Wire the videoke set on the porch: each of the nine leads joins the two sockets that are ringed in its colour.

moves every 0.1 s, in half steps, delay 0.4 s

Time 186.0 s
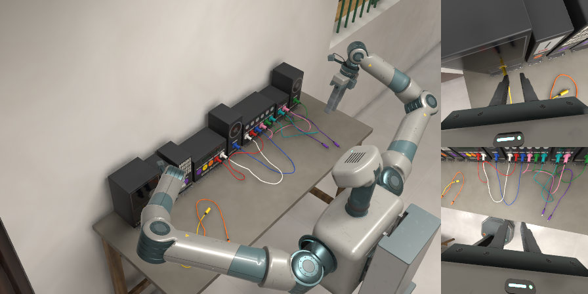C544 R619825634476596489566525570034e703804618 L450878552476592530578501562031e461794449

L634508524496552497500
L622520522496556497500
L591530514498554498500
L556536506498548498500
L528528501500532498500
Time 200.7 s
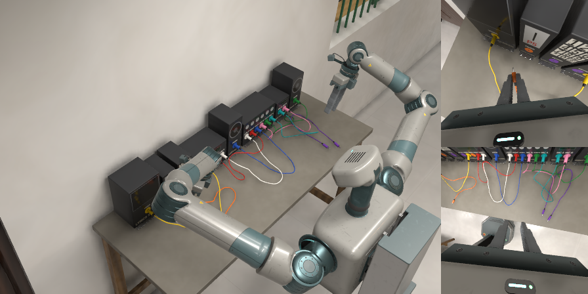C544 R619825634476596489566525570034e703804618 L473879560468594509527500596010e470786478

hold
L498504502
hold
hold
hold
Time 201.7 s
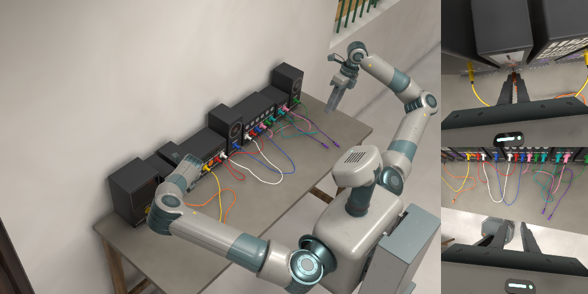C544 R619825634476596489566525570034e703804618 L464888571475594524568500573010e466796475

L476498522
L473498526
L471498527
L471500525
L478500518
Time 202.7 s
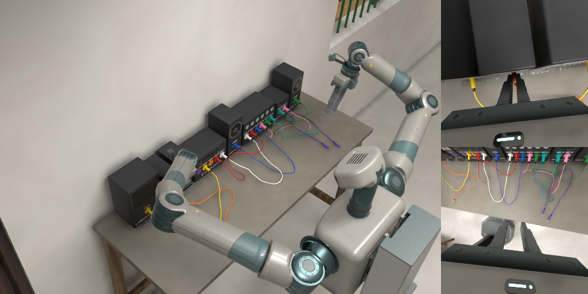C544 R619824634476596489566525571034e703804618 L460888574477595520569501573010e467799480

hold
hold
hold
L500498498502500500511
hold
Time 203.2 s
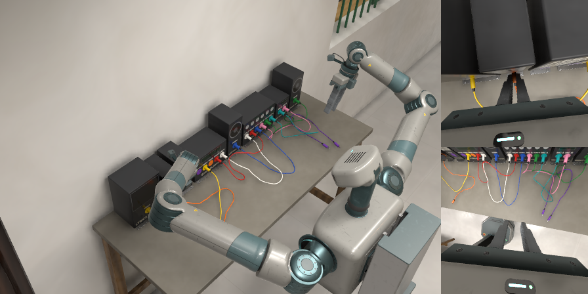C544 R619825634476596489567525570034e703804618 L460888574475594523568501573010e467797479

hold
hold
L503486492500498500500
L510466488500494500500
L525448474500478500500
L542436457500452500500
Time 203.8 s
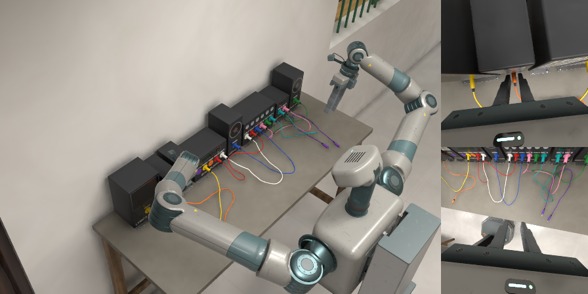C544 R619825634476596489567525570034e703804618 L460888574475594523568500573021e467797478

L560444440500426500503
L572464430500406500500e529448530
L579484423500394500500e533458543
L582494419500388500500e534466549
L584498420500384500504e532476548
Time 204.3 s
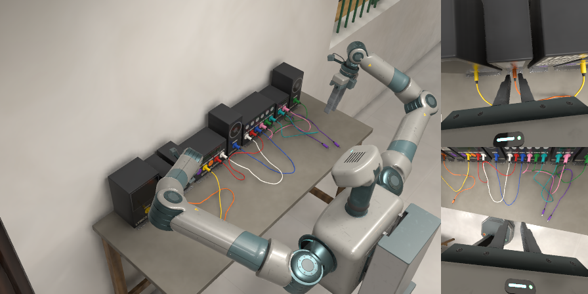C544 R619825634476596489566525570034e703804618 L463882571472594521560500580021e467792477

L586498418500382500500e528484546
L588498418498382500500e525486539
L592498419498384500500e521488530
L592498421498384500503e516490521
L594500421500384500500e510490510
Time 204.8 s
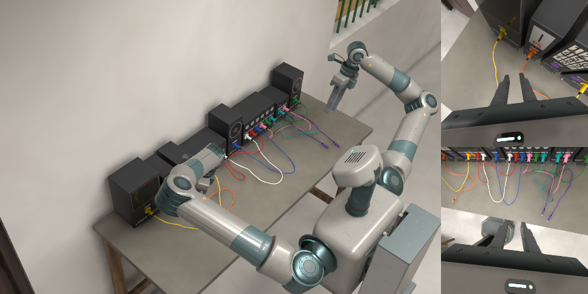C544 R619825634476596489566525570034e703804618 L479877557466594498494499600028e473783483

L593500423500382500500e504490499
L595502426500382500500e498492489
L585514436500384498503e491500484
L570532450500388498500e483512481
L551546467498402498500
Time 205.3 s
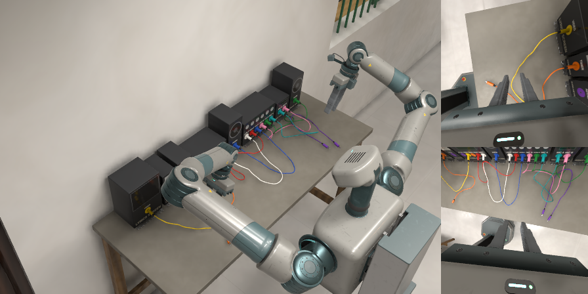C544 R619825634476596489566525570034e703804618 L497877541478594474423499564031e477780489

L530552479498422498500
L516542491500446500500
L507526495500470500500
hold
hold
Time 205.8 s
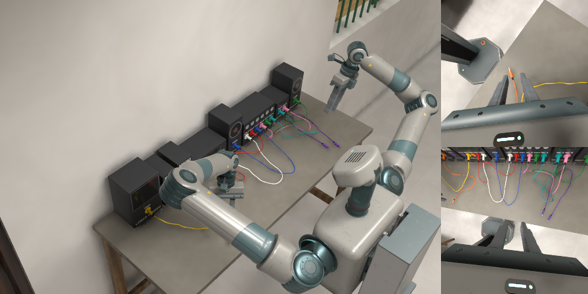C544 R619825634476596489566525570034e703804618 L513881530502594466400499491034e475779485

hold
hold
hold
L501514494502506500494
L503530492502512500488
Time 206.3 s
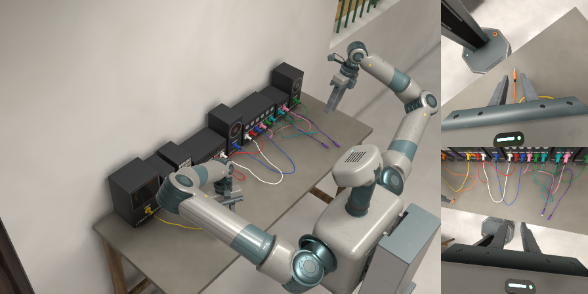C544 R619825634476596489566525570034e703804618 L515887529511594467405500468034e473783484

L504546489500516500500
L504552489500516500500
L504550491500512500500
L501542494
L501528496
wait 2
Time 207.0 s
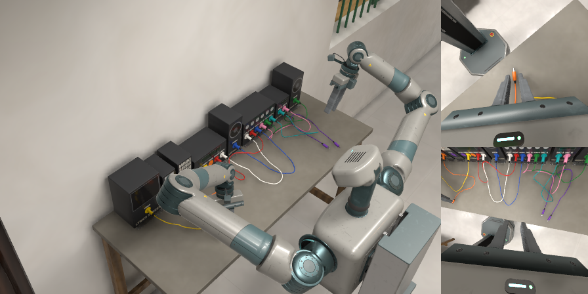C544 R619825634476596489566525570034e703804618 L515893528508594467403500475022e473787486

L500500498500500500478
hold
hold
hold
hold
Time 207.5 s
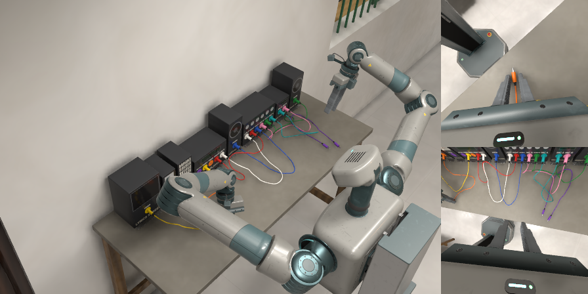C544 R619825634476596489566525570034e703804618 L515899527507594467403500478022e473790488

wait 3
L499500496
hold
hold
L499476496500508500500
L498448498500518500500e511464496
L497410508502536500500e521442498
L494390521500554500500e529436507
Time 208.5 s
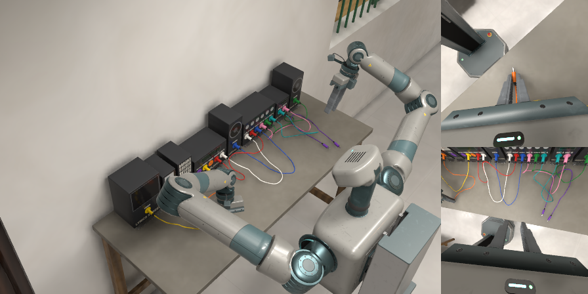C544 R619825634476596489566525570034e703804618 L515899527507594466403500478010e473790488

L492402555500576500500e542452538
L489428592498596500500e551476568
L486460619498610500500e557500590
L485482638500616500500e558514594
L486494646502618500500e557520588
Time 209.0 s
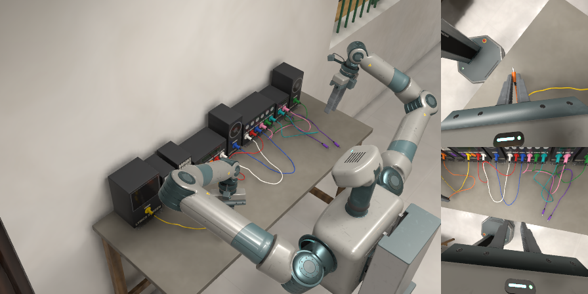C544 R619825634476596489566525570034e703804618 L514886529500594466400500499010e475783487

L487498648502620500500
L489498650502620502500
L491498653502620502500
L492500655502620500500
L494498655502620500500e527532541
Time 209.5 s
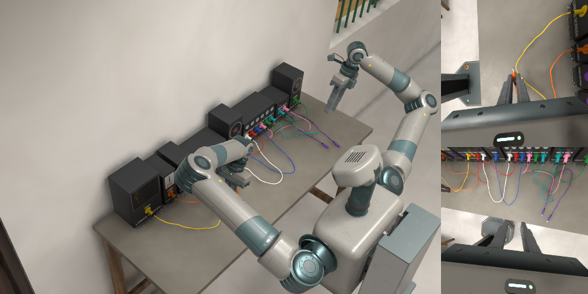C544 R619825635476596489567525570034e703804618 L511879555477594474427501568010e486781503

L494500655504620501500e522530535
L494502653504620501500
L489518640504610501500
L480538622504596501500
L474548589504570501500
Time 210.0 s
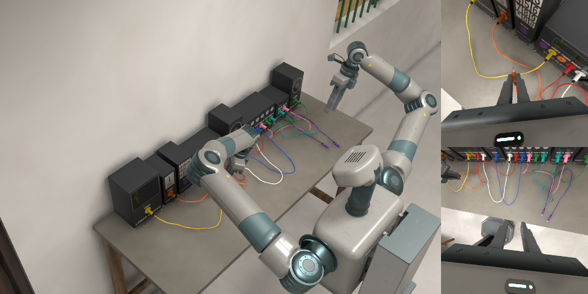C544 R619825634476596489566525570034e703804618 L510879586466594499501502600010e493787514

L473548558504546501500
L482534529
L490518512502512500500
hold
hold
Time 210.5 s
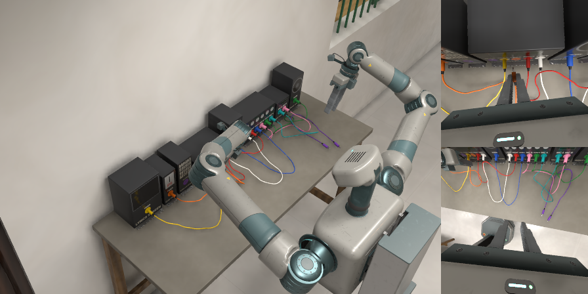C544 R619825634476596489567525570034e703804618 L507885611474594521563501578010e495797520

hold
hold
L496498501
L491498506
L488498510
L486498512
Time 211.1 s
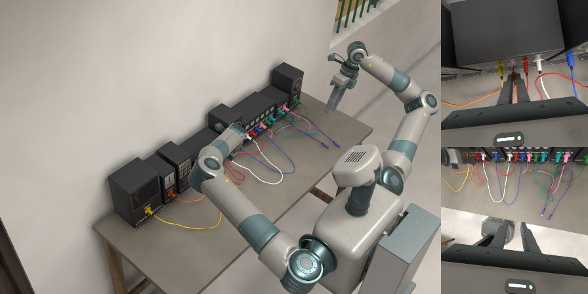C544 R619825634476596489566525570034e703804618 L505888614475594523569500573010e495801520

L481498515502500500500
L476496520
L471498523
L469498525
L471498525
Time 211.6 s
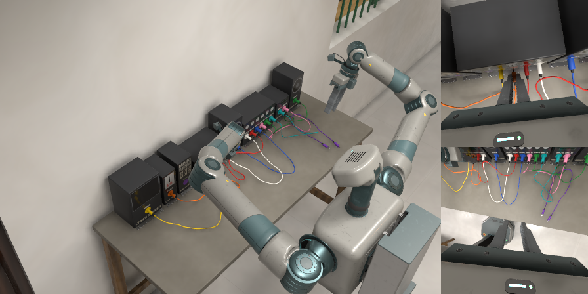C544 R619825634476596489566525570034e703804618 L503888615475594523569500573010e495802521

L478498518
L489498506
L498498498507500505500
L501498494
hold
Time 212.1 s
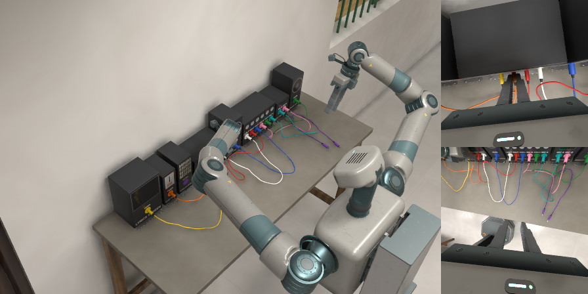C544 R619824634476596489566525571034e703804618 L501888618477595521568500573010e497805523

hold
L501498496
hold
hold
hold
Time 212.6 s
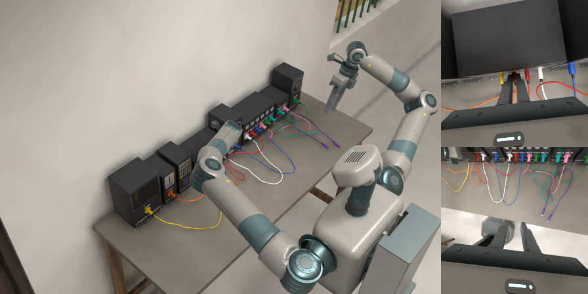C544 R618825635476596489567525570034e703804619 L501888618475594524568500573010e496803522

R505508505502520500500 L501498496500500500512
R514522515504540499500 L503494494
R524538527509568497500 L506474487
R530550536511590496500 L510450477
R535556541511604496500 L505428450500500498500
R539560544511610496500 L498418420501500496500
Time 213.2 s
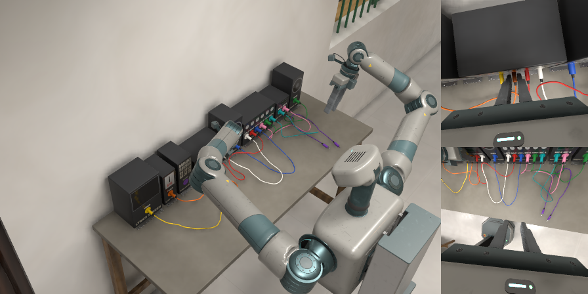C544 R619825635475596490570524567034e703804618 L501888617475594524568500573022e495803521

R539562542509614494500 L481422393499500494500
R537562541510614492500 L470434377499500492503
R538564539508614489500 L463446367500500490500e425452385
R538564539506614489500 L460452365500500490500
R538562537504616487500 L460452363498500489500
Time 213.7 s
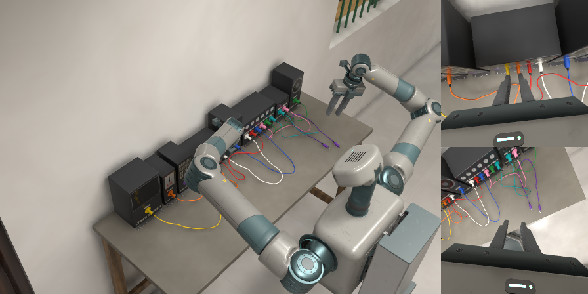C544 R625836643480597512597519513034e710811615 L502877609476594524568499573022e492796516

R538562535503616486500e465486522 L460454363498500489500
R535564533501614486500 L460454363498500489500
R535562533500614488500 L458454362498500489500
R533564532498614487500 L458454360498500489500e459486358
R533564532496614487500 L458452360500500490503
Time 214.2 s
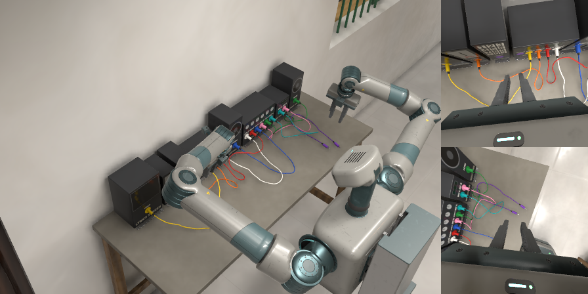C544 R633850652503597523578512439034e709813615 L494866584481595525568494573025e477785492

R529564532494614489500 L460454361500502490500
R527564531492614490500 L458454362499502492500
R525566531491616492500e457502523 L458454362497502491500
R523568531491614494500e462502520 L458454362497500491500
R518574524492612497500 L460454363498500489500
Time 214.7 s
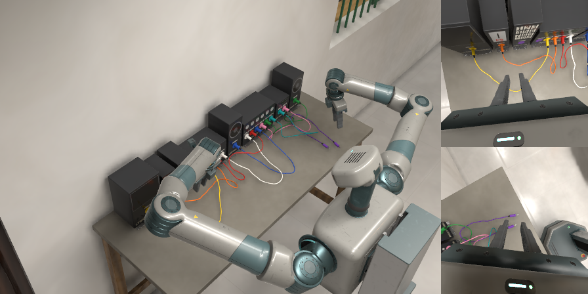C544 R639863659526596508511506401034e701810621 L486857556488596525568490573028e467782463

R511578516494604497500 L460454363500500490500e510518357
R504572509498586498500 L458454360500502490503
R500558502500564500500 L458452360500502490500
R498536500502540500500 L458454360498502489500
L458454362498500489500
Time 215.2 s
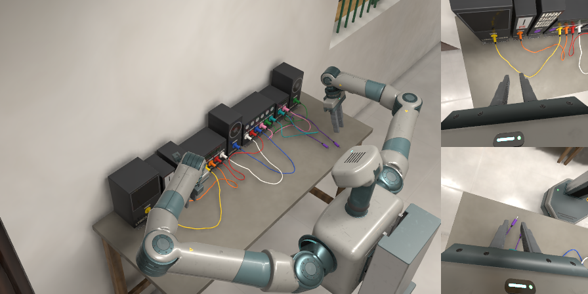C544 R644878665526594479437500423034e693811625 L478848530494597525568486572028e464784432

L458454362497500491500e532538390
R500500498 L458454362499500492500e535540399
R500498498500500500500 L458454362499502492500e538538405
L460454363500502490503
L460456365498502489500
